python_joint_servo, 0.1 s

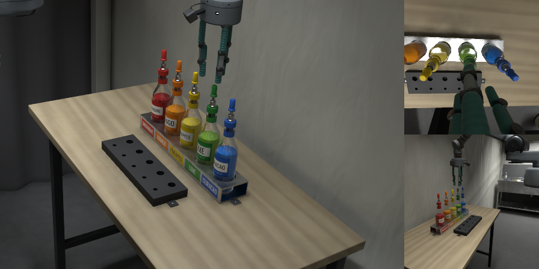R joints 1 15 51 73 -18 65 -79, 656 -132 305, 0 0 -100, 71 -70 0, 44. Torso joints 930. Camera -137 -1221 883, 51 71 -49, 84 -54 9
arm.servo_j([0.025, 0.257, 0.885, 1.281, -0.315, 1.142, -1.383])
arm.gripper.move(0.044)
torso.move(0.930)

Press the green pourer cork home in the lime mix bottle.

arm.servo_j([0.023, 0.261, 0.893, 1.284, -0.307, 1.124, -1.379])
